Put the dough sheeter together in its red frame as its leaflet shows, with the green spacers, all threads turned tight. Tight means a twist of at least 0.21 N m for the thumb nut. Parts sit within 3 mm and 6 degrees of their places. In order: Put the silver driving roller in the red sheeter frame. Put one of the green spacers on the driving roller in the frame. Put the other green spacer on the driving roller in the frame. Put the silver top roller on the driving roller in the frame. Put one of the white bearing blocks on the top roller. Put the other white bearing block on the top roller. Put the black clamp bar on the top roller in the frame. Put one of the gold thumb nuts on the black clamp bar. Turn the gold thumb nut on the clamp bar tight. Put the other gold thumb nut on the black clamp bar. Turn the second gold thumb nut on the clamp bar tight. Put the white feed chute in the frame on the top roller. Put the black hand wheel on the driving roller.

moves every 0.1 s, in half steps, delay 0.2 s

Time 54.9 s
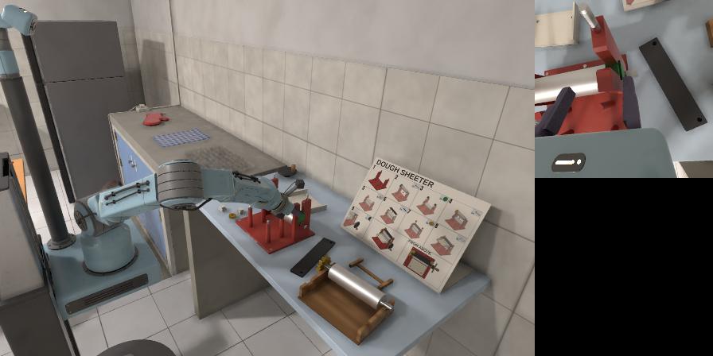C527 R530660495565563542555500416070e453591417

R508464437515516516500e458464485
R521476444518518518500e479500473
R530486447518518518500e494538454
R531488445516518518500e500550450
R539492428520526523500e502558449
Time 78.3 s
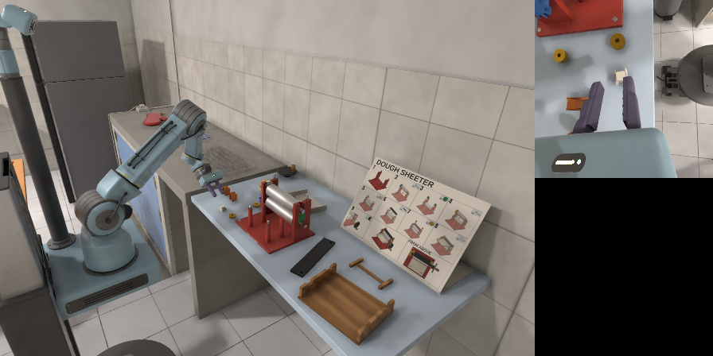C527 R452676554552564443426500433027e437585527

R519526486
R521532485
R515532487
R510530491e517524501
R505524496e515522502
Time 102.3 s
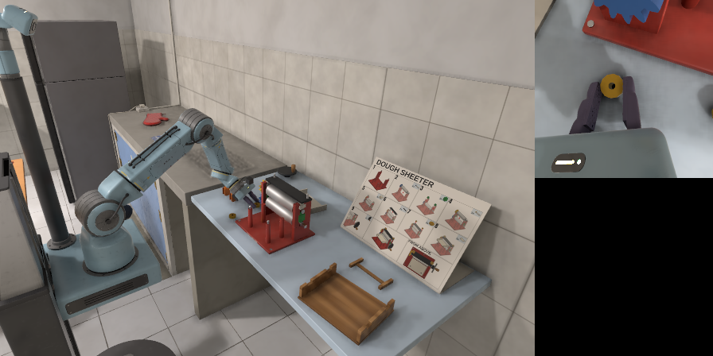C527 R492691557568565466457499410028e442593528

hold
R500492500
R500484500
R499474498
R499470498
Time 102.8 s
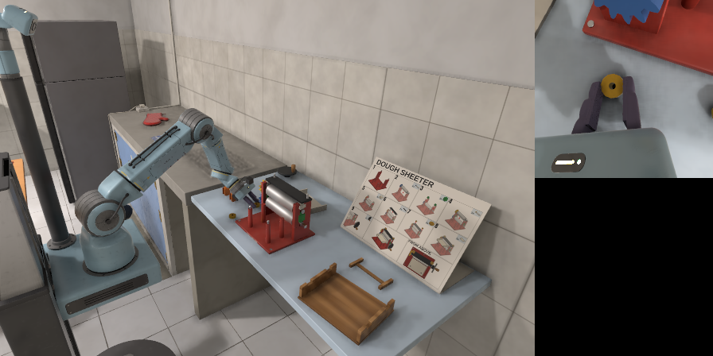C527 R492691557568565466457499410027e442592528

R500474500
R501480502
hold
R500496500
hold
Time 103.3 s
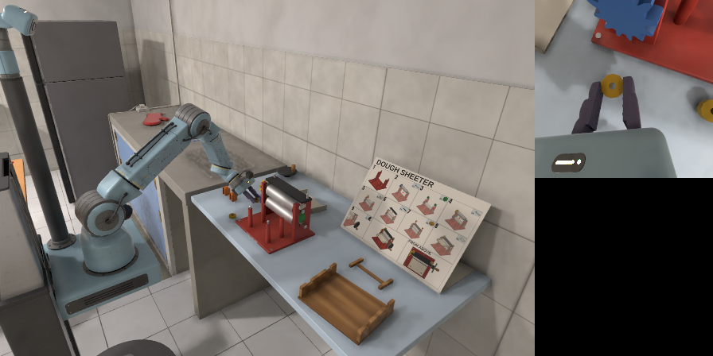C527 R492684557568565467457499410027e440588526

hold
R500470500
R500436500
R499404498499502498500e476442468
R501388498499502498500e471438461
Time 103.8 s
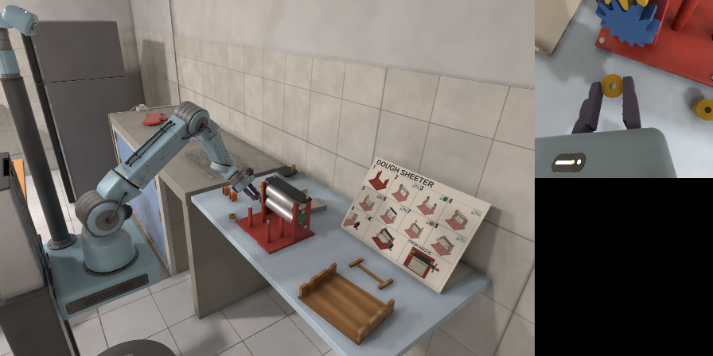C527 R492680557568565467457499410027e439586525

R503378497e467434458
R505378494e465440458
R512378492
R524390482499502498500
R553430459
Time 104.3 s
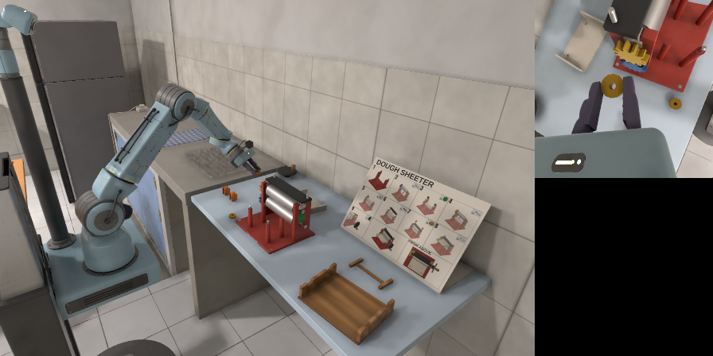C527 R493649556568565466456499410027e431569515

R575478442
R560520455
R523540485
R502532501
hold
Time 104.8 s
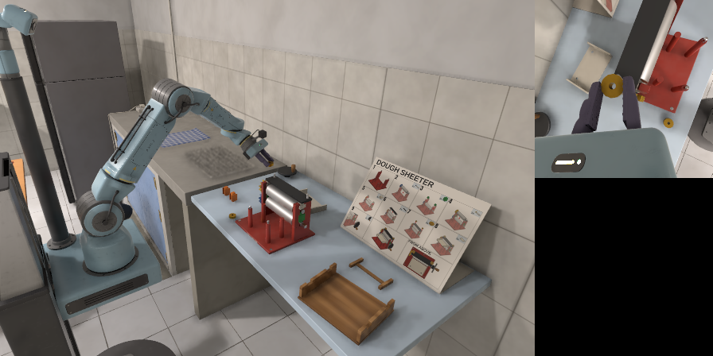C527 R506640546568564466455500411027e431564506

R498500499502500499500
R498500501
hold
hold
hold
R513504496499500502500
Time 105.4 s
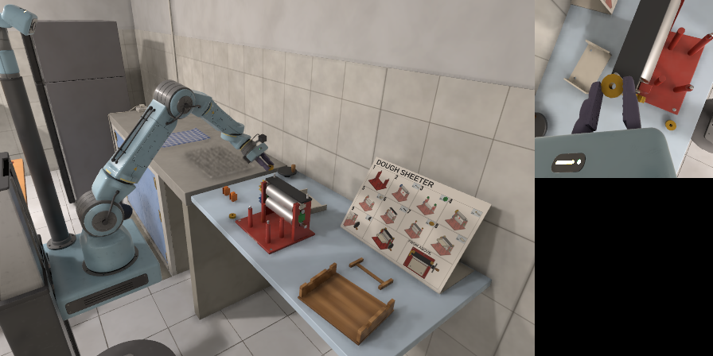C527 R506642546569564466456500410027e432565507

R524508491
R524510491499500502500
R515506493
R508506498
R503508497
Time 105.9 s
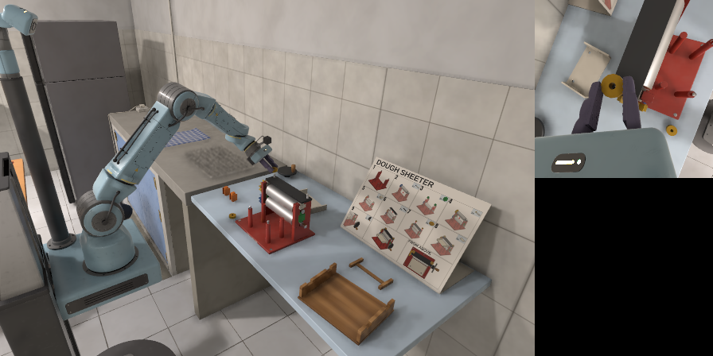C527 R510644545568565465456499410027e435567506

R500512500e510506497
R500514500
R500516500
R500518500
R500508500500498500500
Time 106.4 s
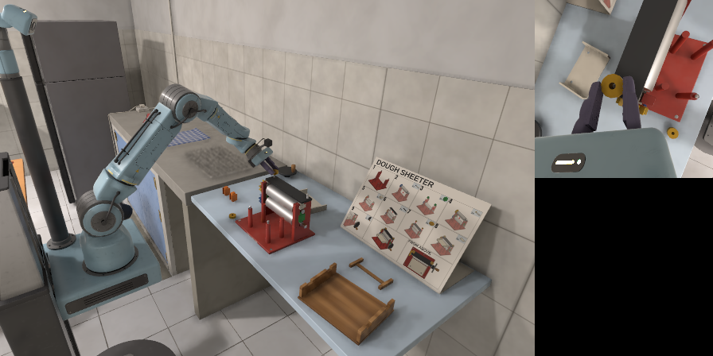C527 R511647544568565465455499410027e436568506

R501502502
hold
hold
R500502500500500500510
R499502498501500504500
R499500496510498518500
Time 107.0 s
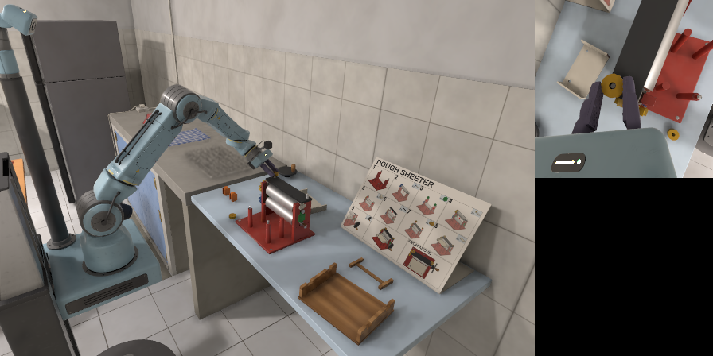C527 R511648544568565466456499410027e437569506

R498496494519496534500
R500498494523488549500
R501504498522478558500
R504506499517468557500
R504506501514458554500e565540431
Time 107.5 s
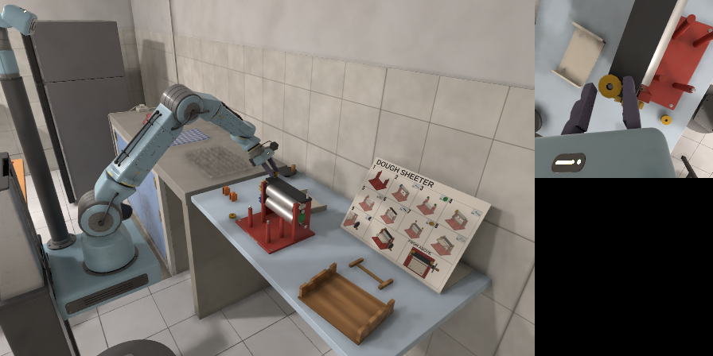C527 R510648543552582477460499408037e441567497

R505504503511454551500e577560435
R508504500505456551500e571570460
R504504501502460543500e551560489
R501504502502476527500
hold
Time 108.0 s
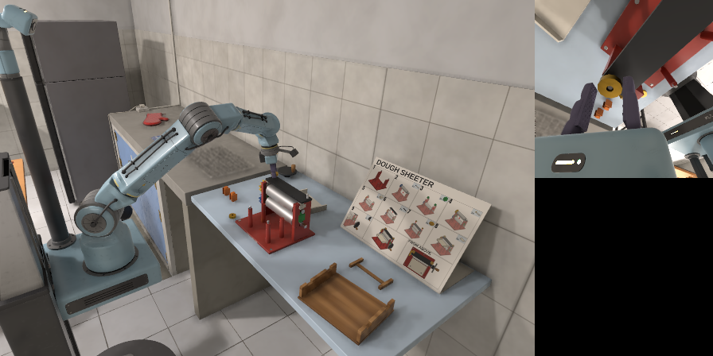C527 R512648543511599499497499400037e457579482

hold
hold
R501498502500510500462
R497496505500526500500
R493498506499556498500e476476526
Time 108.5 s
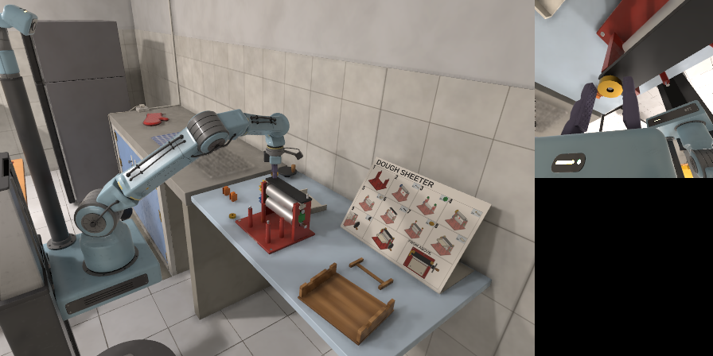C527 R512649543500600500507500400037e460583482

R489500505499584498500e468468533
R489498505499600498500
R490498507502600499500
R490498509501602498500
R493498511501602498500
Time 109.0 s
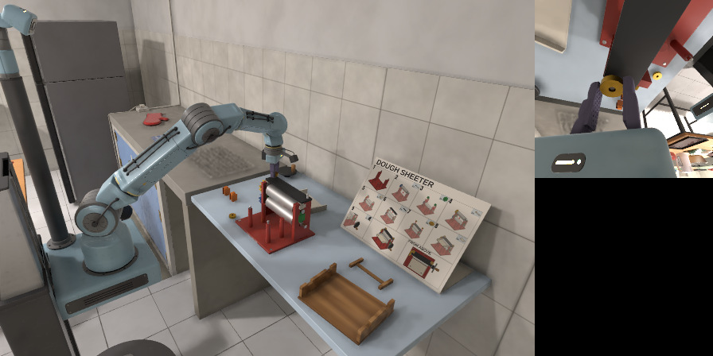C527 R510649544500600500452500412028e455578488

R495498512501602498500
R498498513501602498500
R500498515501606498500
R502498514501606496500
R506498513501608496500
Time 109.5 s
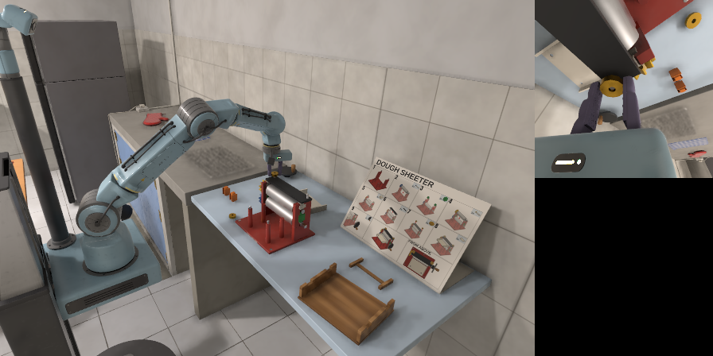C527 R508649547499600500401499490028e451576494

R508496512501610496500
R509496510501612498500e492504523
R512496507499610498500e494506521
R514496504499612498500e493506525
R513496502499608496500e492506523
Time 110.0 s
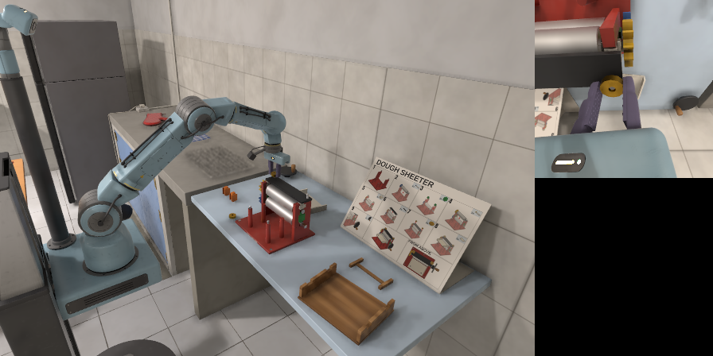C527 R509649550499600501439499579028e448576501

R515496500499610496500
R513496496499612498500
R513496494499612498500
R510496491499612498500
R507494489499610498500
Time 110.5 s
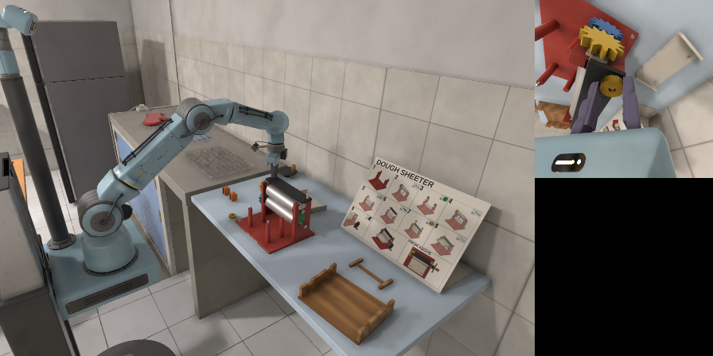C527 R513649551500600500538500593028e447578507

R507494488502612499500
R504494486501610498500
R500494485501608498500
R498494486501610498500
R494494487500612500500
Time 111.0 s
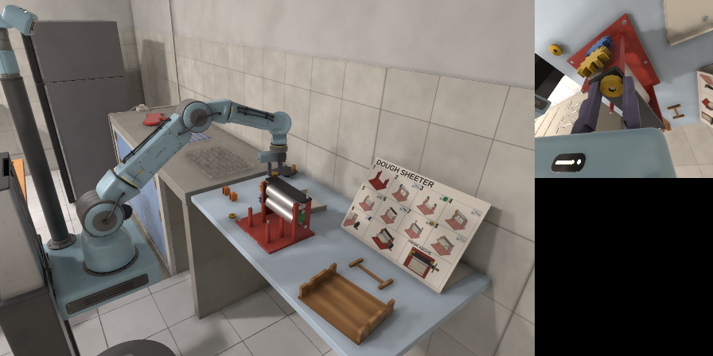C527 R515649548500600500599500514028e444579512

R492494488500610500500
R491494490501602498500e481492514
R494494493499564498500e489492505
Re494496502
R500494500500502500500
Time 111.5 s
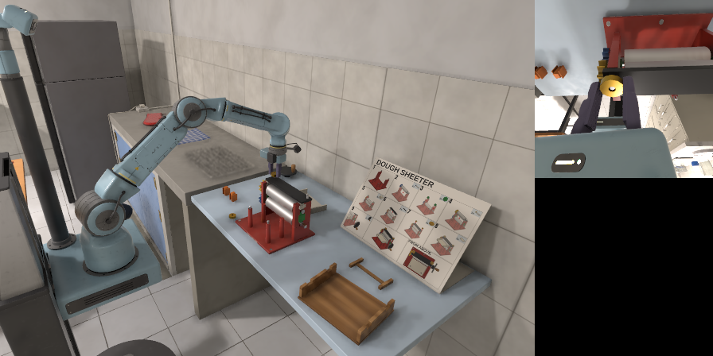C527 R514650545500600500564500423028e439578517

R500494500500500500500
R500494500500496500510
R504494501500472500507
R509494502500444500500
R510502505498418501500
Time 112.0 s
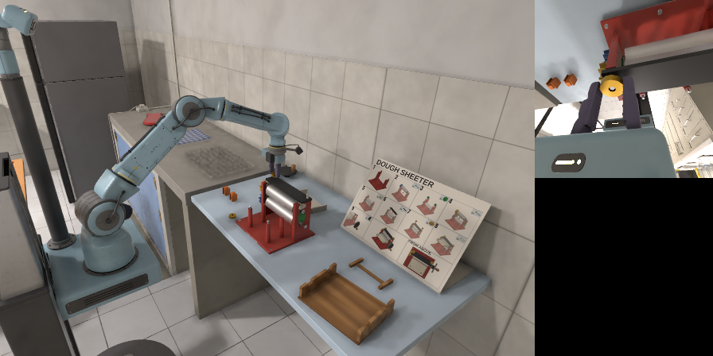C527 R514650545500600500557500418028e439578517

R510504512498400501500
R505502515499392502500
R503502516499390502500
R499502517498388501500
R495502518500388500500
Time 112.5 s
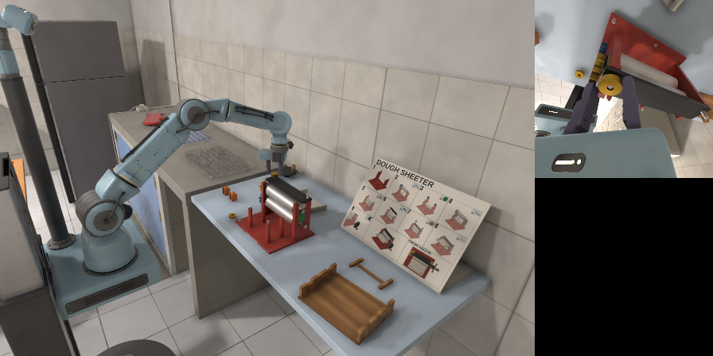C527 R516649547500600500600500491036e444579512

R492500515501388502500
R489500512499384502500
R486500510498384501500
R484500509498384501500
R484500503498384501500e509492474
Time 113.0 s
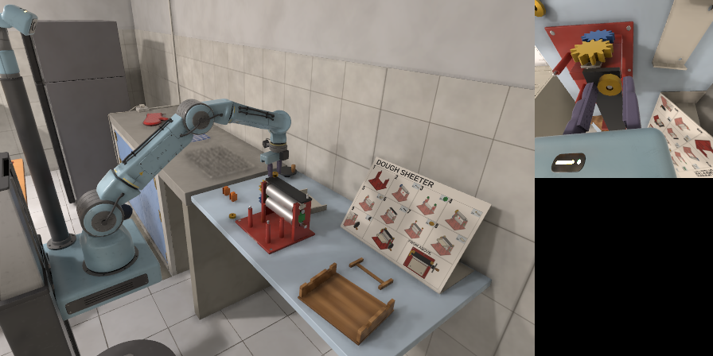C527 R515649551500600500564500576036e446579509

R483500499499386502500
R482500495501386502500
R484502494500388500500
R486500489498388501500
R490500486499390502500
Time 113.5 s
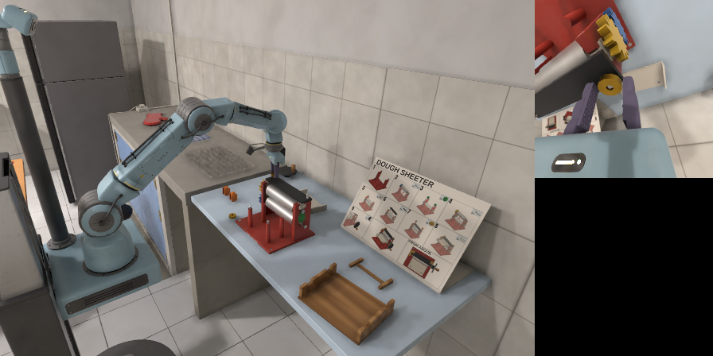C527 R510649552500600500463500593036e448577503

R492500486499388502500
R495500485500392500500
R497500484500394500500
R501500483501394502500
R504502484499396502500e518508470
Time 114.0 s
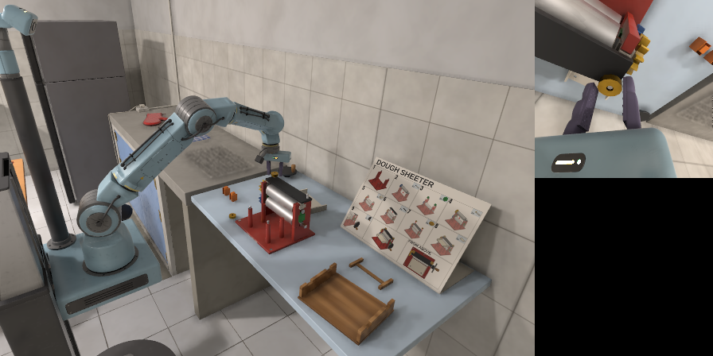C527 R507649548500600500401500515036e450575495

R509502487498398501500e519510471
R511500488500398500500
R512500490501400502500
R512500492499402502500
R511500495498422501500e518518484
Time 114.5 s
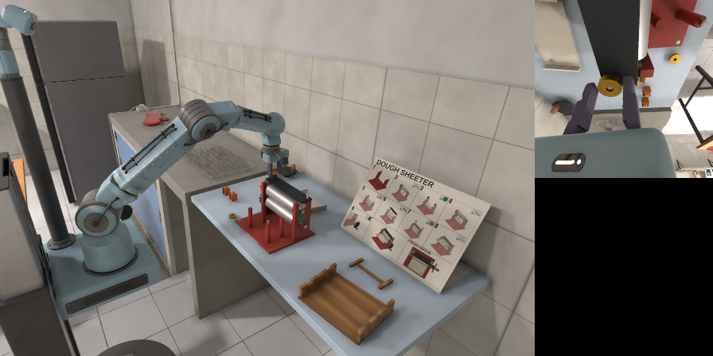C527 R509649544500600500432500426036e454577488

R506502498500460500500
hold
R500498500500500500500
R500500500500500500500
hold
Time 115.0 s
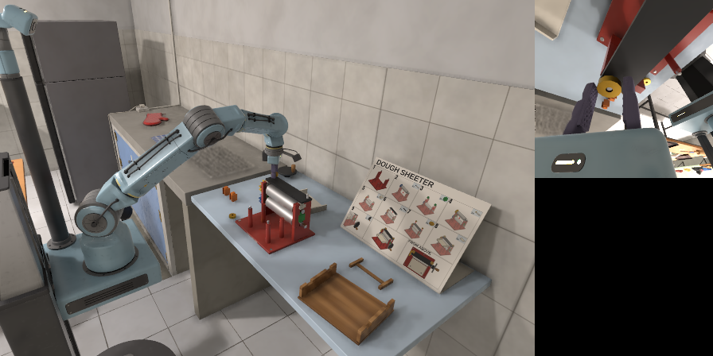C527 R511649543500600500481500402036e457580485

R501500502500504500464
R500500506500514500500
R496500507500536500500e491492517
R492500507500568500500e472476533
R490500507501592498500e469474534
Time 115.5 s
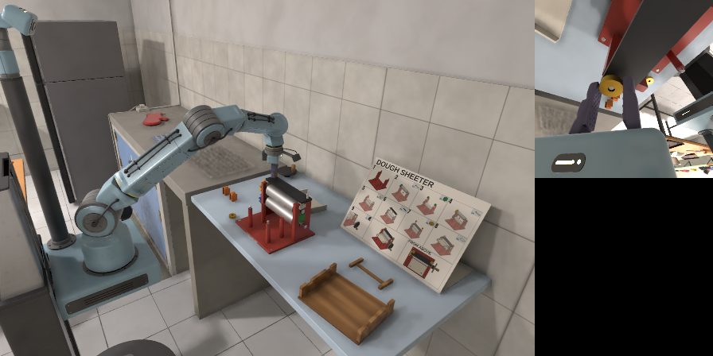C527 R511649544500600500473500404029e457580486

R490500509501600498500e475484526
R493498511502600499500
R495498512502602499500
R496498514501604498500
R498498513501606498500
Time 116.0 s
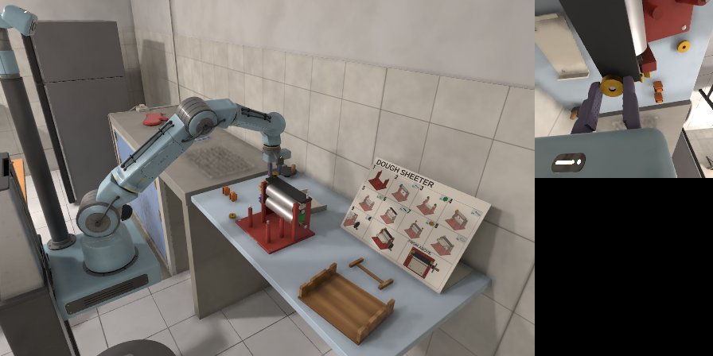C527 R508649546500600500410500457028e451575493

R500498515501606498500
R504498513501608498500
R506498513501610498500
R510496512499612496500
R511496509499612498500
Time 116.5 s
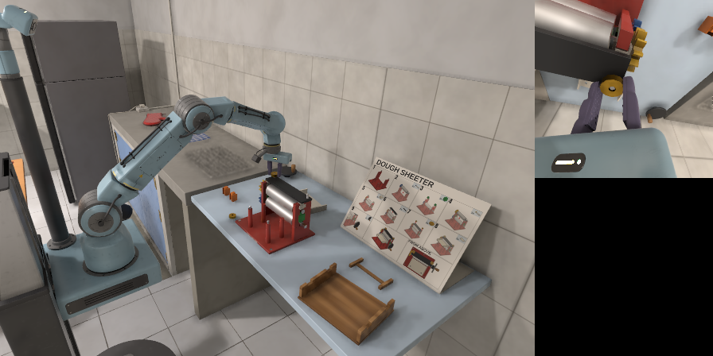C527 R509649549499600500415499553028e447575500

R512496507499612498500
R514496504499610498500
R513496502499610496500
R515496500499612496500
R513496496499612498500
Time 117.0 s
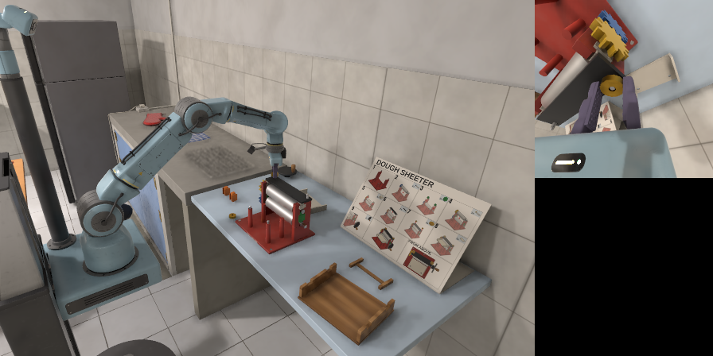C527 R512649551499600500503500600028e445578508

R513496494501610498500
R510496491501612498500e495502512
R507494489502610499500
R505494488502610499500
R502494487501612498500
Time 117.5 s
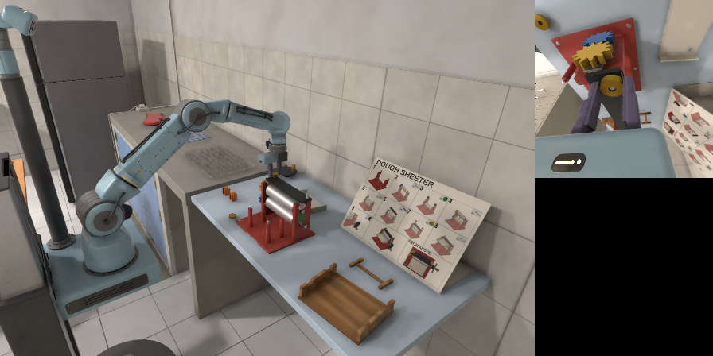C527 R515650549500600500588500548028e443579513

R500494487501612498500
R497494489501612498500
R495494489501610498500
R493494490501610498500
R494494493502574499500
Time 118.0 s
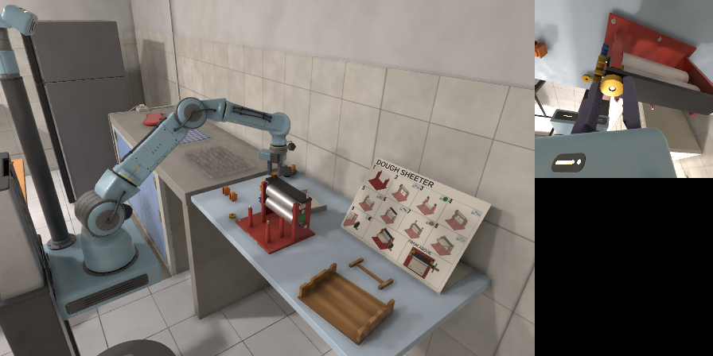C527 R515650546500600500586500449028e440580518

R498494499500530500500
R500494500
hold
R500494500502498499510
R504494501500476500508
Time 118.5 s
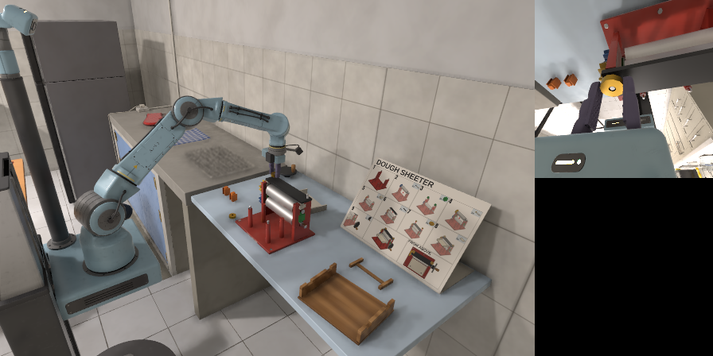C527 R514650544499600500556500417028e437580522

R509494502500450500500
R510502505500420500500
R509502510500396500500
R507502515498386501500
R503502518498384501500
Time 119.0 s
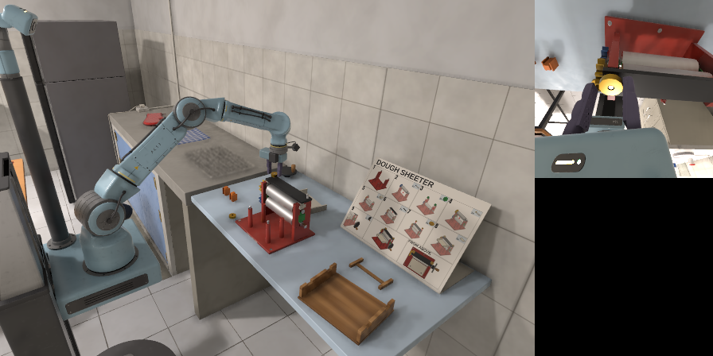C527 R515649545500600500586500449036e439580519

R499502517499384502500
R496500516499384502500
R492500515499382502500
R488500514498384501500
R484500511500384500500
